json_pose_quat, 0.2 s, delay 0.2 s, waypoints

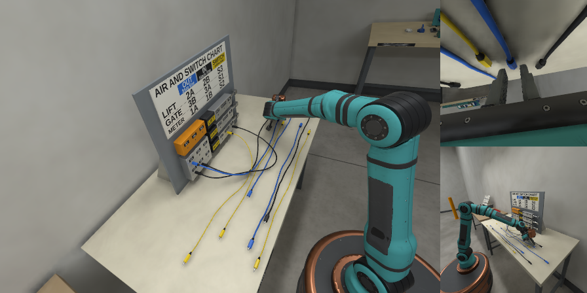R 529 -666 30, -6 -75 -66, 100 -8 0, 22. Camera 409 413 756, 34 -68 -65, -93 -34 -13
{"arm": {"position": [0.529, -0.666, 0.030], "rotation": [0.281, 0.668, 0.619, -0.303], "gripper": 0.022}}

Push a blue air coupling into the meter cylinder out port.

{"arm": {"position": [0.529, -0.669, 0.015]}}
